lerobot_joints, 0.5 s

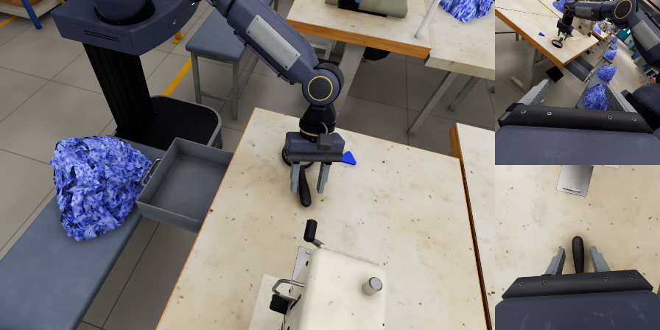R joints 16 75 -15 31 150 -55 66, 682 -490 802, 13 -40 -91, -95 -32 0, 48. L joints 16 28 -3 137 79 55 38, 346 71 974, 25 -91 -32, -82 -38 42, 110. Torso joints 525. Camera 635 -874 1342, -14 59 -80, 95 30 5
{"right_j1.pos": 16.0, "right_j2.pos": 75.4, "right_j3.pos": -14.8, "right_j4.pos": 30.9, "right_j5.pos": 150.4, "right_j6.pos": -54.8, "right_j7.pos": 66.1, "right_grip.pos": 44, "left_j1.pos": 16.0, "left_j2.pos": 28.1, "left_j3.pos": -3.5, "left_j4.pos": 136.8, "left_j5.pos": 78.7, "left_j6.pos": 55.2, "left_j7.pos": 38.3, "left_grip.pos": 100, "t1.pos": 525.5}

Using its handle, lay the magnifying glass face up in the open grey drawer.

{"right_j1.pos": 18.1, "right_j2.pos": 77.4, "right_j3.pos": -9.9, "right_j4.pos": 28.3, "right_j5.pos": 145.3, "right_j6.pos": -55.6, "right_j7.pos": 67.4, "right_grip.pos": 44, "left_j1.pos": 16.0, "left_j2.pos": 28.2, "left_j3.pos": -3.5, "left_j4.pos": 136.8, "left_j5.pos": 78.7, "left_j6.pos": 55.1, "left_j7.pos": 38.1, "left_grip.pos": 100, "t1.pos": 526.0}
